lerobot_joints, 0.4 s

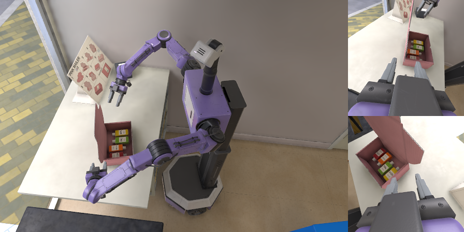R joints 115 69 56 112 -59 -40 -14, 549 -207 182, 42 56 -72, 80 -60 1, 50. L joints 113 16 -4 52 -160 106 24, 629 224 205, -1 -87 -50, -100 2 0, 50. Torso joints 832. Base. Camera 409 857 1394, -14 -60 -79, -98 17 5
{"right_j1.pos": 114.8, "right_j2.pos": 69.2, "right_j3.pos": 55.9, "right_j4.pos": 111.9, "right_j5.pos": -59.3, "right_j6.pos": -39.9, "right_j7.pos": -13.8, "right_grip.pos": 53, "left_j1.pos": 113.2, "left_j2.pos": 15.7, "left_j3.pos": -3.8, "left_j4.pos": 52.1, "left_j5.pos": -159.7, "left_j6.pos": 105.5, "left_j7.pos": 23.8, "left_grip.pos": 53, "t1.pos": 832.4, "forward.pos": 0.0, "left.pos": 0.0, "turn_left.pos": 0.0}

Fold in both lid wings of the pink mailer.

{"right_j1.pos": 96.7, "right_j2.pos": 56.8, "right_j3.pos": 72.1, "right_j4.pos": 75.2, "right_j5.pos": -5.7, "right_j6.pos": -73.7, "right_j7.pos": -63.1, "right_grip.pos": 53, "left_j1.pos": 112.9, "left_j2.pos": 15.7, "left_j3.pos": -3.8, "left_j4.pos": 51.7, "left_j5.pos": -159.8, "left_j6.pos": 105.7, "left_j7.pos": 23.8, "left_grip.pos": 53, "t1.pos": 832.4, "forward.pos": 0.1, "left.pos": 0.0, "turn_left.pos": 0.0}
